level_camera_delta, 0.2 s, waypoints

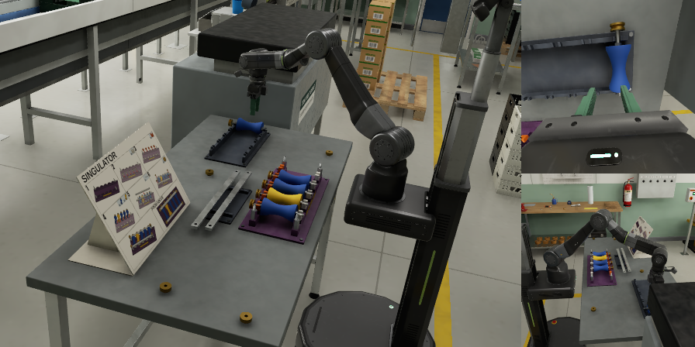R 48 789 2193, 0 100 -1, 27 0 96, 45. Base. Camera 916, 4 44 90, 100 -9 0

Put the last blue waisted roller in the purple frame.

R494518530501500500500 B500500500
